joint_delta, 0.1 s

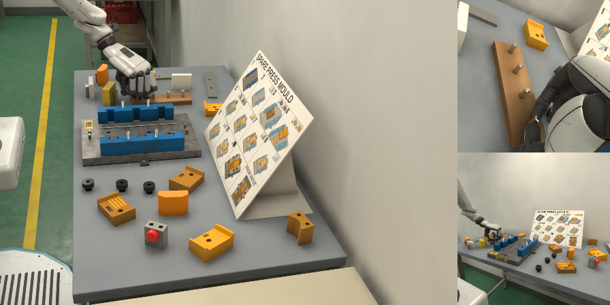R joints -42 16 117 -70 59 98, 535 243 20, 4 -3 -100, 82 -57 5, 0, tips 25 52 154, 26 78 156, 9 62 100, -14 57 89, -30 56 80. Torso joints 468. Base. Camera 409 -1281 750, 24 82 -52, 97 -25 6

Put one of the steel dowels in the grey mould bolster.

R501467488518532445501t501507498i501494497m500500496r500501496l501501497 B500500500
